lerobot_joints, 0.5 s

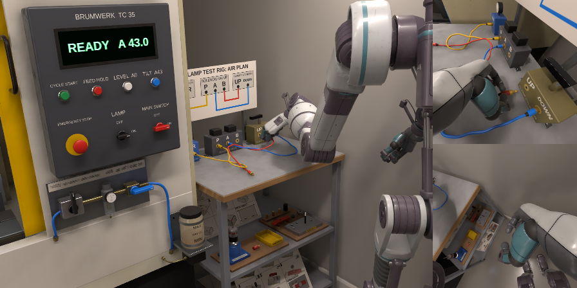R joints 4 17 -34 139 14 -89 88, 351 67 89, -16 74 -66, 78 -31 -54, 15, tips 24 33 133, 26 83 135, 8 55 93. L joints 42 11 7 75 -30 -92 133, 774 540 46, 57 24 -79, 65 -72 25, 0, tips 24 -45 133, 27 -72 135, 8 -56 78. Torso joints 538. Base. Camera -1240 341 645, 93 22 -29, 21 -98 -5
{"right_j1.pos": 4.2, "right_j2.pos": 17.0, "right_j3.pos": -33.9, "right_j4.pos": 138.9, "right_j5.pos": 13.9, "right_j6.pos": -89.4, "right_j7.pos": 87.5, "right_grip.pos": 13, "right_thumb_x.pos": 23.6, "right_thumb_y.pos": 33.3, "right_thumb_z.pos": 133.0, "right_index_x.pos": 25.6, "right_index_y.pos": 83.2, "right_index_z.pos": 135.2, "right_middle_x.pos": 8.2, "right_middle_y.pos": 54.7, "right_middle_z.pos": 93.2, "left_j1.pos": 42.1, "left_j2.pos": 11.4, "left_j3.pos": 7.0, "left_j4.pos": 75.4, "left_j5.pos": -30.2, "left_j6.pos": -92.3, "left_j7.pos": 132.8, "left_grip.pos": 0, "left_thumb_x.pos": 24.5, "left_thumb_y.pos": -45.5, "left_thumb_z.pos": 132.9, "left_index_x.pos": 26.9, "left_index_y.pos": -72.1, "left_index_z.pos": 135.4, "left_middle_x.pos": 8.4, "left_middle_y.pos": -56.3, "left_middle_z.pos": 78.4, "t1.pos": 538.4, "forward.pos": 0.0, "left.pos": 0.0, "turn_left.pos": 0.0}

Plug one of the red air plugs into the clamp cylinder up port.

{"right_j1.pos": 4.2, "right_j2.pos": 17.0, "right_j3.pos": -33.8, "right_j4.pos": 138.9, "right_j5.pos": 14.0, "right_j6.pos": -89.3, "right_j7.pos": 87.5, "right_grip.pos": 13, "right_thumb_x.pos": 23.7, "right_thumb_y.pos": 33.4, "right_thumb_z.pos": 132.9, "right_index_x.pos": 25.8, "right_index_y.pos": 83.4, "right_index_z.pos": 135.7, "right_middle_x.pos": 8.1, "right_middle_y.pos": 54.7, "right_middle_z.pos": 93.1, "left_j1.pos": 47.8, "left_j2.pos": 9.9, "left_j3.pos": 8.4, "left_j4.pos": 65.9, "left_j5.pos": -34.8, "left_j6.pos": -94.3, "left_j7.pos": 142.2, "left_grip.pos": 0, "left_thumb_x.pos": 26.9, "left_thumb_y.pos": -61.5, "left_thumb_z.pos": 124.4, "left_index_x.pos": 30.4, "left_index_y.pos": -56.1, "left_index_z.pos": 126.0, "left_middle_x.pos": 8.4, "left_middle_y.pos": -56.3, "left_middle_z.pos": 77.9, "t1.pos": 538.5, "forward.pos": 0.1, "left.pos": 0.0, "turn_left.pos": 0.0}
